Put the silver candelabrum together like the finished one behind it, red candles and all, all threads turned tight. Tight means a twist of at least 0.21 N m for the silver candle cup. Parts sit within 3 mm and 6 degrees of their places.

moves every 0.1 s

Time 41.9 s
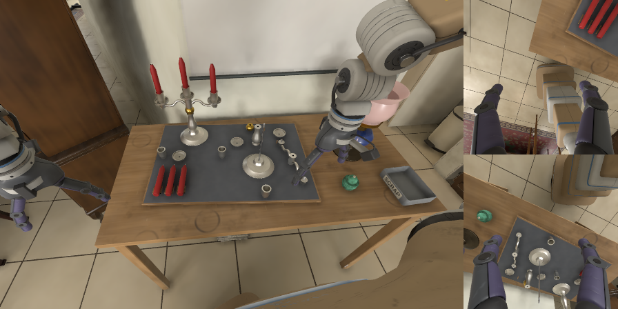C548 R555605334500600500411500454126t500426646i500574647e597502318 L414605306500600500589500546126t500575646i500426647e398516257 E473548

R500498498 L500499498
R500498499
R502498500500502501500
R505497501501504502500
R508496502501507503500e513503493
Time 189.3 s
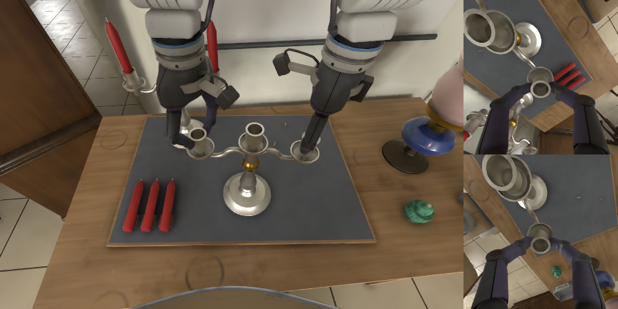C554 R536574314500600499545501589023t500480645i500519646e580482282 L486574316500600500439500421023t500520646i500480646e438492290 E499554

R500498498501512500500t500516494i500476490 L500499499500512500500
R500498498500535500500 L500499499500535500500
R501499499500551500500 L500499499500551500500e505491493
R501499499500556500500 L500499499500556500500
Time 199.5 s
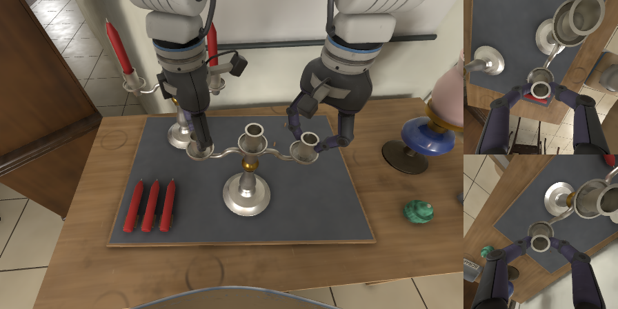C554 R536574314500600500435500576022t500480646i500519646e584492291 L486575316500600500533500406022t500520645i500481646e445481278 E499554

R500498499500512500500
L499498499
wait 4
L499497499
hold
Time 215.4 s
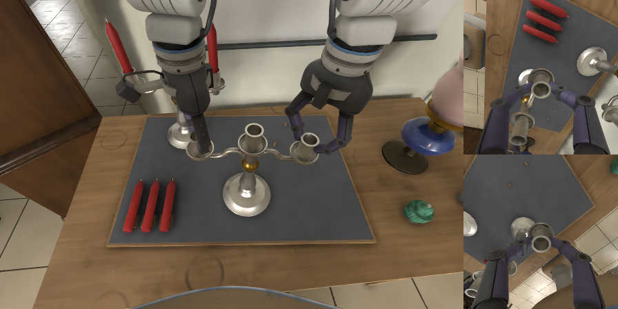C554 R536574314500600500564500423022t500481646i500520646e583488288 L486575315500600501469499595022t500520646i500481646e440485283 E499554

R498498499500557500500 L499499498500557500500
R498498499500556500500 L499498498500556499500
R498498499500557500500 L500498498500557500500
R498498499500557500500e499505505 L500499499500557500500
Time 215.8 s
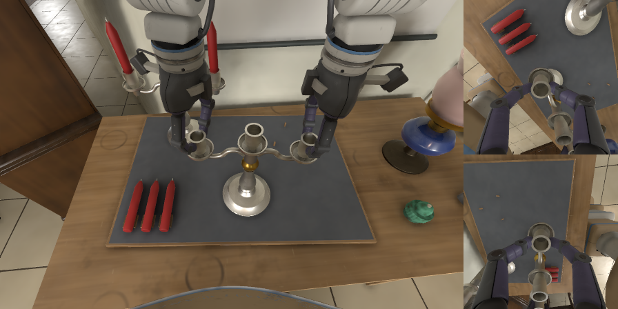C554 R536574314500600500485500401022t500481646i500520646e584491290 L486575315500600500551500586022t500520646i500481646e442482280 E499554

R498498499500557500500e497499500 L500498499500556500500e503498498
R498498499500556500500 L499498498501555499500e500501502
R498498499500557500500e499501501 L499499498500556499500e499502503
R498498499500556501500e498498499 L500498499500556500500e501502502
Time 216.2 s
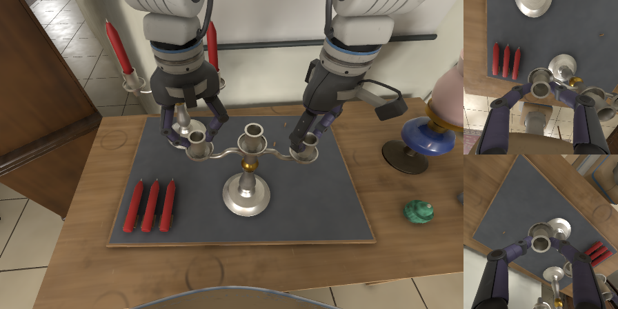C554 R536575314501600500416501445022t500481646i500519646e583491290 L486575315500600500598500521022t500520646i500481646e443481279 E499554

R498498499500556501500 L500498499501556500500e502502501
R499498499500556500500e499502501 L500498499501556500500e501502502
R499498499500557500500e498499500 L499498499500557500500e500502503
R499498499500557500500 L499498499500557500500
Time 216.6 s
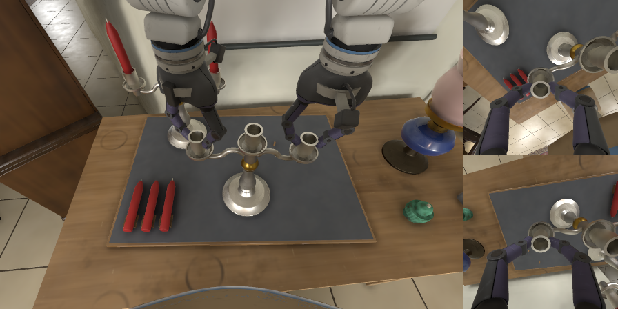C554 R536575314501600500403501525022t500480646i500519646e583490290 L486575315500600500581500442022t500519646i500481646e443482279 E499554

R499498499500557500500e500501501 L500498499500556500500e502501501
R499498499500558501500e499499499 L500498499500557500500
R499498500500545500500 L500498499500544500500
R500498499500522500500 L500498499500522500500
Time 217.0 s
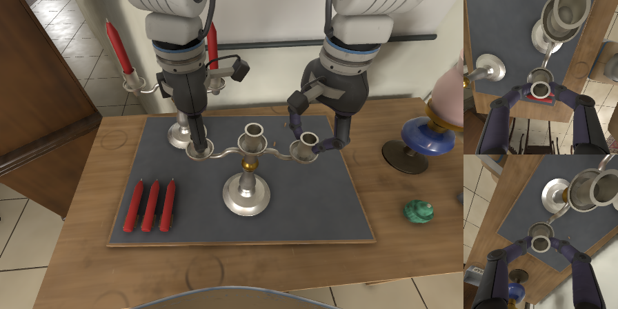C554 R536575314500600499443501582022t500480646i500519646e583491290 L486575315500600500525500403022t500519646i500481646e444481278 E499554

hold
hold
R499498499501500500500t500513495i500482494 Lt500488496i500518493
Rt500504498i500494498 Lt500496499i500506498
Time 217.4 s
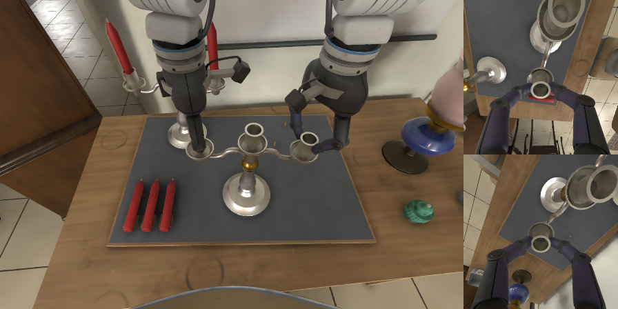C554 R536575314500600500444500583022t500480646i500519646e584491291 L486575315500600500524500403023t500520646i500481646e444481278 E499554

Rt500499500i500501500 Lt500501500i500499500
Rt500497500i500503500 Lt500503500i500497500
Rt500496500i500505500 Lt500505500i500495500
Rt500494500i500507500 L499499499t500506500i500494500
Ri500505500
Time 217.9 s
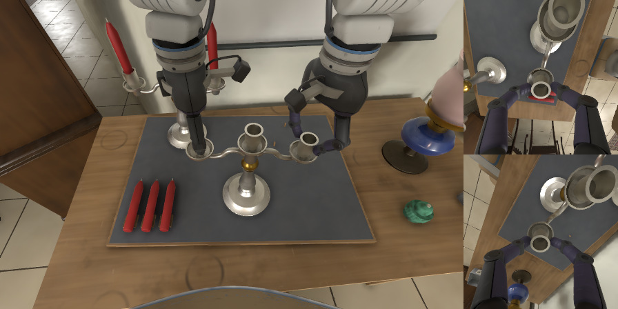C554 R535574314500600500444500583033t500475646i500524647e584491290 L486575316500600500524500403033t500525646i500476646e444481278 E499554

Lt500502500
R500499499500496500500 L499499499500497500500i500499500
R500499499500477500500 L499499499500477500500
R499499498500456500500 L500499498500455500500
